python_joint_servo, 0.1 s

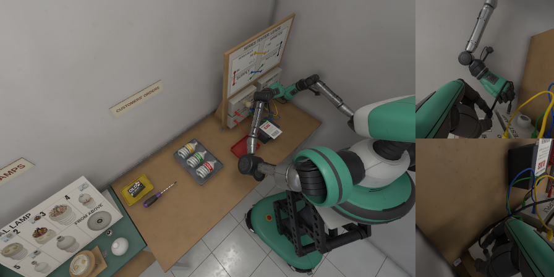R joints 51 13 -31 67 46 -70 -119, 675 -105 99, 79 -5 -61, -35 78 -52, 10, tips 15 30 124, 15 65 126, 7 44 74, -10 40 66, -21 39 59. L joints 42 26 -27 99 68 -62 -70, 579 44 227, 63 -23 -74, 7 97 -24, 1, tips 11 -35 125, 17 -57 126, 6 -44 65, -10 -42 58, -21 -41 53. Torso joints 290. Base. Camera -120 605 1053, 54 -12 -84, -28 -96 -4
right.servo_j([0.889, 0.234, -0.536, 1.161, 0.806, -1.217, -2.082])
right.gripper.move(0.010)
right.move_thumb(0.015, 0.030, 0.124)
right.move_index(0.015, 0.065, 0.126)
right.move_middle(0.007, 0.044, 0.074)
right.move_ring(-0.010, 0.040, 0.066)
right.move_little(-0.021, 0.039, 0.059)
left.servo_j([0.727, 0.445, -0.469, 1.736, 1.187, -1.076, -1.222])
left.gripper.move(0.001)
left.move_thumb(0.011, -0.035, 0.125)
left.move_index(0.017, -0.057, 0.126)
left.move_middle(0.006, -0.044, 0.065)
left.move_ring(-0.010, -0.042, 0.058)
left.move_little(-0.021, -0.041, 0.053)
torso.move(0.290)
base.move(0.000, 0.000, 0.000)

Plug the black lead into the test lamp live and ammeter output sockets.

right.servo_j([0.903, 0.227, -0.535, 1.130, 0.808, -1.208, -2.096])
right.gripper.move(0.007)
right.move_thumb(0.016, 0.029, 0.124)
right.move_index(0.016, 0.060, 0.125)
right.move_ring(-0.010, 0.041, 0.065)
left.servo_j([0.728, 0.444, -0.470, 1.733, 1.187, -1.076, -1.222])
left.gripper.move(0.000)
left.move_thumb(0.013, -0.044, 0.123)
left.move_index(0.018, -0.049, 0.123)
